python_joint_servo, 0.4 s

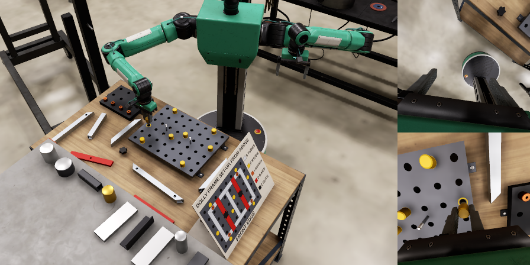R joints 71 58 -70 108 -99 96 -109, 555 -324 84, 0 0 -100, -40 -91 0, 23. L joints 126 72 -91 126 -61 109 -121, 383 334 331, 0 0 -100, 0 -100 0, 110. Torso joints 616. Base. Camera 1780 252 1411, -66 -17 -74, -22 97 -3
right.servo_j([1.237, 1.020, -1.228, 1.880, -1.725, 1.672, -1.903])
right.gripper.move(0.023)
left.servo_j([2.204, 1.253, -1.597, 2.205, -1.056, 1.898, -2.104])
left.gripper.move(0.110)
torso.move(0.616)
base.move(0.000, 0.000, 0.000)

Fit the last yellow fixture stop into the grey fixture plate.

right.servo_j([1.236, 1.011, -1.230, 1.872, -1.730, 1.668, -1.902])
right.gripper.move(0.000)
